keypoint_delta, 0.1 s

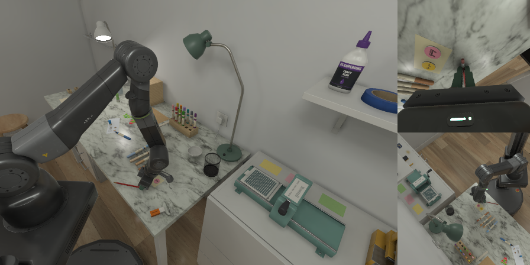R -211 758 568, -41 91 6, -16 -1 -99, 6. Camera 774, 4 60 80, 100 -7 0

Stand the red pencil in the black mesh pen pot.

R501491501500501494502501506
